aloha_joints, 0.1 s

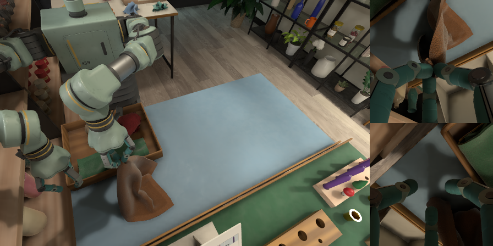R joints 103 32 -96 84 -121 102 90, 608 -187 160, 21 -1 -98, -34 94 -8, 40, tips 0 -28 147, 24 14 146, -24 14 146. L joints 110 -2 -99 47 -112 107 103, 641 -20 237, 21 0 -98, 2 100 0, 1, tips 0 11 144, 7 -2 142, -4 -5 142. Torso joints 286. Base. Camera 914 33 742, -51 30 -81, 43 90 6
[1.915, -0.043, -1.723, 0.817, -1.963, 1.874, 1.800, 0.01, 0.000, 0.011, 0.144, 0.007, -0.002, 0.142, -0.004, -0.005, 0.142, 1.792, 0.557, -1.673, 1.470, -2.115, 1.786, 1.567, 0.28, 0.000, -0.028, 0.147, 0.024, 0.014, 0.146, -0.024, 0.014, 0.146, 0.286, 0.000, 0.000, 0.000]

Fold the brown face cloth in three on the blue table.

[1.997, 0.013, -1.706, 0.922, -1.975, 1.877, 1.850, 0.00, 0.000, 0.000, 0.138, -0.005, 0.003, 0.134, 0.007, 0.004, 0.134, 1.792, 0.556, -1.673, 1.471, -2.115, 1.786, 1.568, 0.28, 0.000, -0.027, 0.147, 0.024, 0.014, 0.146, -0.024, 0.014, 0.147, 0.286, 0.000, 0.000, 0.000]
